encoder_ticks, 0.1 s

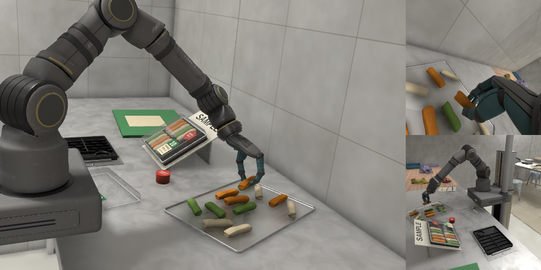R joints -35 43 -30 98 -35 35 100, 555 -14 93, 4 -6 -100, 52 -85 8, 15, tips 13 25 105, 18 52 105, 3 52 105. Torso joints 568. Base. Camera 13 -848 510, 41 86 -30, 91 -41 9
1654,2534,1708,3160,1647,2445,3191,15,13,25,105,18,52,105,3,52,105,568,0,0,2048

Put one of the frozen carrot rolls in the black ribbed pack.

1542,2452,1694,3267,1575,2395,3200,0,13,29,104,18,50,105,4,50,105,568,0,0,2048
